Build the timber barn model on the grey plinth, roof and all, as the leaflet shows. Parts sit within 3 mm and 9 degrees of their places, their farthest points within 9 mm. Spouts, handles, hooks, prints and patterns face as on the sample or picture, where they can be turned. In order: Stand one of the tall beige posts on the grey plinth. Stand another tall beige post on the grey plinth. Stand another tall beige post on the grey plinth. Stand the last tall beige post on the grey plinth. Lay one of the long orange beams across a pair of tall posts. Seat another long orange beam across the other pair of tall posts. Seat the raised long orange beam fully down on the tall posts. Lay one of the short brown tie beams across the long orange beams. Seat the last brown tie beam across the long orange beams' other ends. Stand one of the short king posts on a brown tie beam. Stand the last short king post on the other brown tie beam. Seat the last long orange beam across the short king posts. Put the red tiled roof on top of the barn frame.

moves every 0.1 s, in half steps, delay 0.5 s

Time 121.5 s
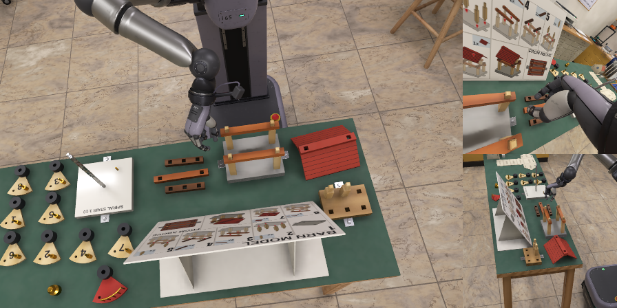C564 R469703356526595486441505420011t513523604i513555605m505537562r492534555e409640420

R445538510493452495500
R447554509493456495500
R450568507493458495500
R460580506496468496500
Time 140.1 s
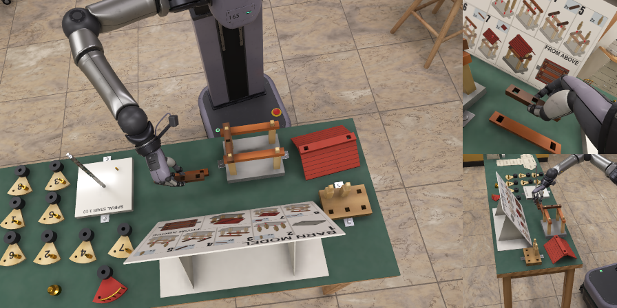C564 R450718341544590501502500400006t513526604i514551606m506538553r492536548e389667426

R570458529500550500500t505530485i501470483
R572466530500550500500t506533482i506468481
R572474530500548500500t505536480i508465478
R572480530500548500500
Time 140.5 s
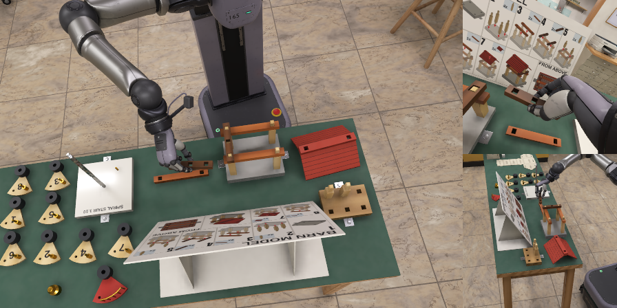C564 R458706344543590493484500401005t513527604i518551606m506538553r492536547e390662425

R572486530500548500500
R572490530498548498500
R572490530498548498500
R572492530500550500500
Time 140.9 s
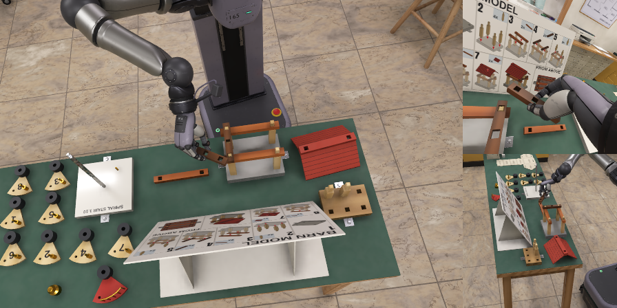C564 R470698348538590480454500411004t515528604i513551605m506538553r492537547e401648419

R572492530500550500500
R572494530500548500500
R572492530500548500500
R572492530500548500500t501535481
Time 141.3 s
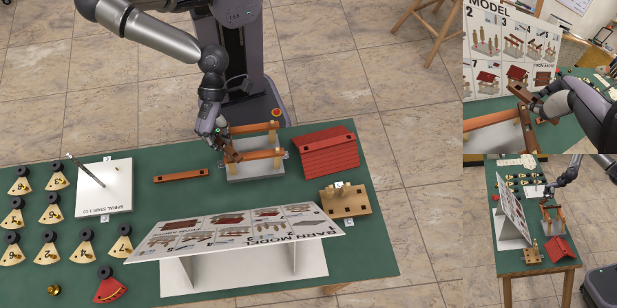C564 R481696353532590470432500427004t516528604i513551605m506538553r492537547e417638413

R572492530500548500500
R574494528500548500500
R572502528500546500500
R568516527500544500500
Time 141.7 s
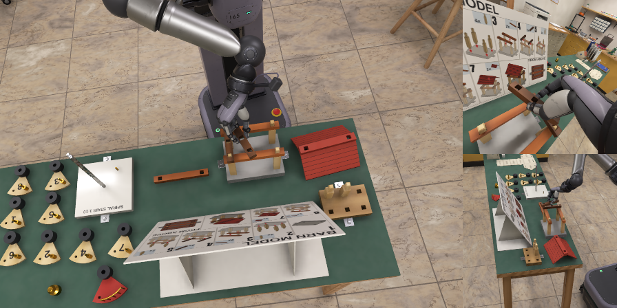C564 R492695357523590462414500448004t516528604i513551605m506538553r492537547e436633410

R554532522500536500500
R535544517500524500500
R517540509t501532483i507467480
Rt499525488i505473486m500500499
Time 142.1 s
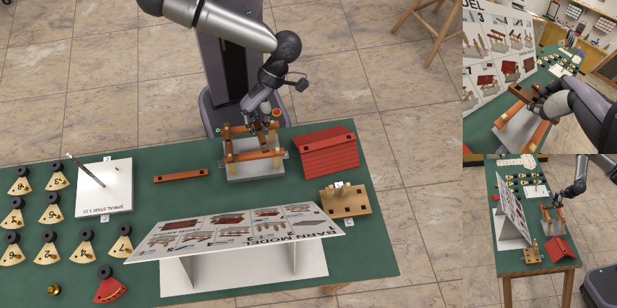C564 R502694360513590458405500470004t515528604i513551605m506538553r492537547e450633409

R502510502t498518494i504480492r500500499
Rt498517494i503481492
Rt500517494
hold
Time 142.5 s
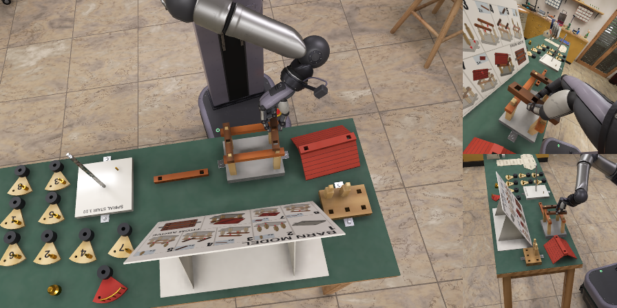C564 R510700363504590457401500489004t515528604i513551605m506538553r492537547e465637408

R500500502498500500500
R498502502496502498500t503519494i503482493m500500501r500500501
R498506502492504495500
R498508502492506495500
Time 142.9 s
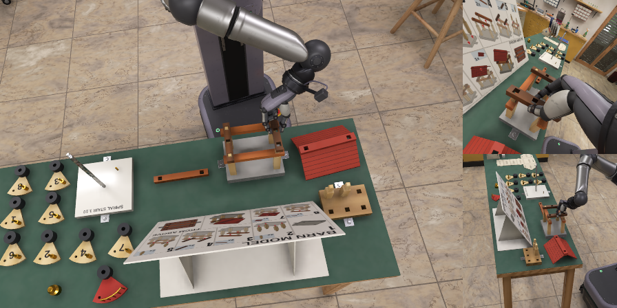C564 R511702364504590457401500490006t512526604i513551605m506538552r492537546e466639407

R498510502
R500512502
R500512500
R500514500498500500500
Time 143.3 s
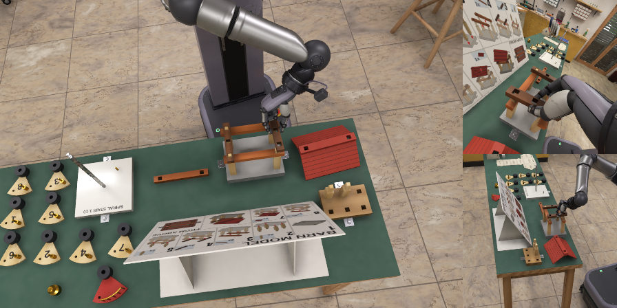C564 R511702364504589455400500491006t511526605i513551605m506538552r492537546e466639407

R500514502
R500514502
R500512502
R500512502
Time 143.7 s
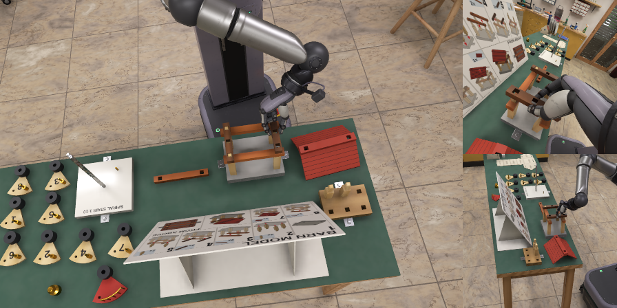C564 R510704363505588453400502493006t512526605i513551605m506538553r492537547e466640407

R500512500
Rt503519493
hold
hold
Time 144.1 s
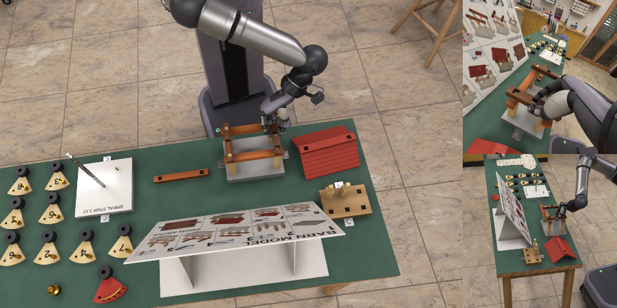C564 R510706363505588452400502493006t512526605i513551605m506538553r492537547e467640406

Rt503516495i503485495
Rt501505499i501495499
Rt500499500i500501500
R500502500t500498500i499502500
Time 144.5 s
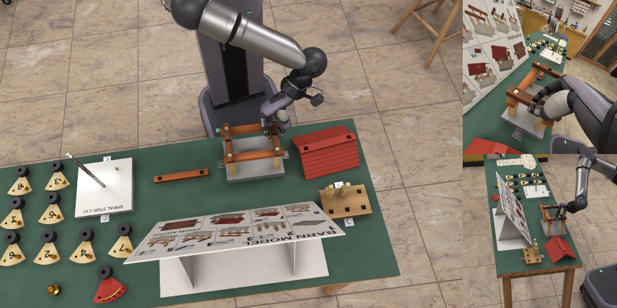C564 R510708363505588452400502493006t513526605i514551606m506538553r492537547e467641406

Rt499497500i499503500
Rt500496500i500504500
Rt500495500i500505500m500498503r500499504
Rt500497500m500499503r500497505
R502498502t501499500m500499507r500498505
Rr500499505
R502496502m500500505
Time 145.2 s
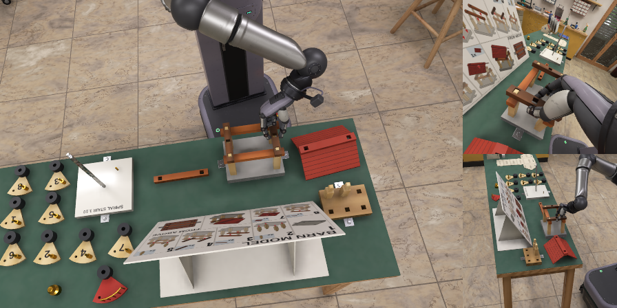C564 R510709363505588452400502493010t512523605i513554606m506538553r492537547e467641406

R500484502500496502500t500501500r500500503
R500470502502492502500t500498500i500502500m500500502
R500464502504480504500t500493500i500507500
R500466502504470504500
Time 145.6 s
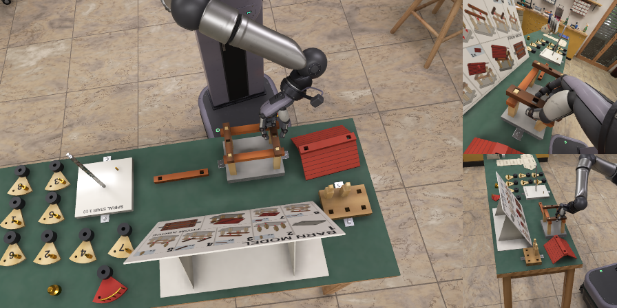C564 R510709363505588452400502493015t513520605i513558606m506536559r492534552e467641406

R500474500506462506500
R498480500505458508500
R498486500505454508500
R498490500505454508500e458490499
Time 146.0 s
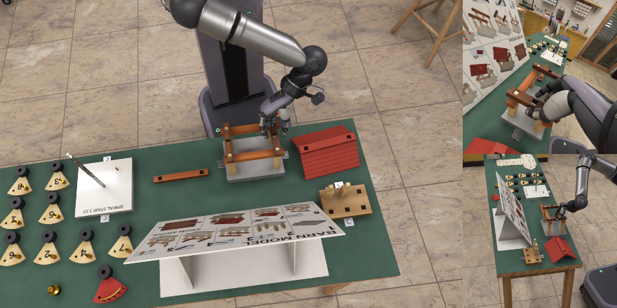C564 R510706363505588453400501490016t513519605i513560606m506536561r492534555e466640406

R500492500505454508500
R500494500505454508500
R500494500505454508500
R500496500507454509500
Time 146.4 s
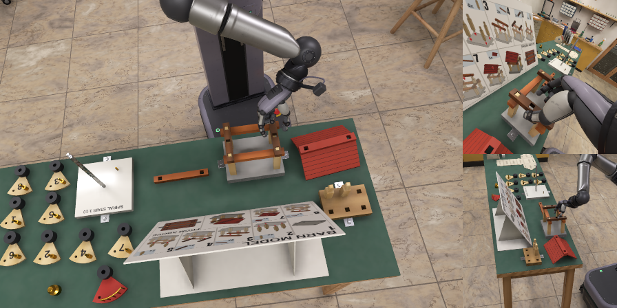C564 R510702363512590457405498470025t513513605i513565606m506536562r492534555e462637407

R500498500507454509500
R500500500507454509500
R500500500505454508500
R500500500505454508500
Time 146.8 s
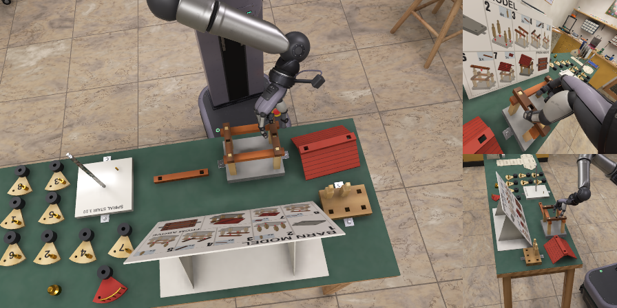C564 R510701363518592464416495446025t513513605i513566606m506536562r492534555e455635407

R500498498505454508500
R500500498505454508500
R500500498507454509500
R502500500507454509500
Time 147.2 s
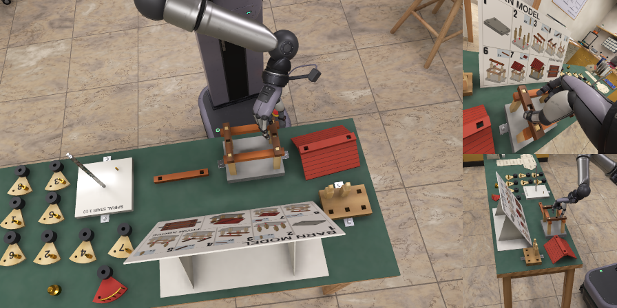C564 R510701363521594473433494426025t513513605i513566606m506536562r492534555e449634408

R502500500507454509500
R502500500505454508500
R502500498505454508500
R502500498505454508500
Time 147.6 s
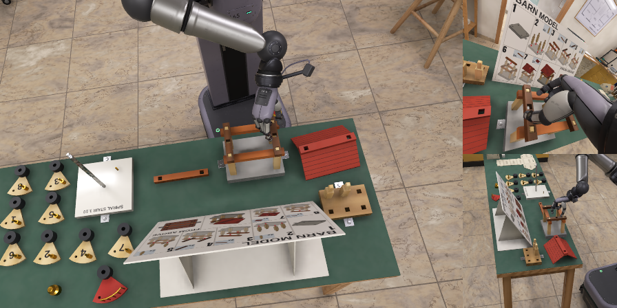C564 R510701363523596483458494409025t513513605i513566606m506536562r492534555e440635408

R502500498505456508500
R502502500506458506500
R502504500506468504500
R502508500504478504500
